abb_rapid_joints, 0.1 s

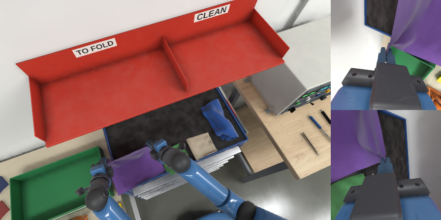R joints -33 30 85 -5 -66 -66, 668 143 107, 68 34 -65, 69 1 73, 2. L joints 21 22 101 19 -80 -108, 668 360 109, 73 -7 -68, -68 0 -73, 6. Torso joints 740. Base. Camera 390 156 991, 42 -14 -90, -37 -93 -2
T_ROB_R: MoveAbsJ [-32.9,30.4,84.6,-5.3,-65.5,-66.1], vmax, fine, tool0;
T_ROB_R: g_MoveTo 1.8;
T_ROB_L: MoveAbsJ [20.6,21.5,101.2,19.2,-79.5,-108.2], vmax, fine, tool0;
T_ROB_L: g_MoveTo 5.9;
Set_torso [740.5];
Set_base [0.0,0.0,0.0];

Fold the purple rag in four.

T_ROB_R: g_MoveTo 0.0;
T_ROB_L: g_MoveTo 3.6;
Set_base [0.1,0.0,0.0];
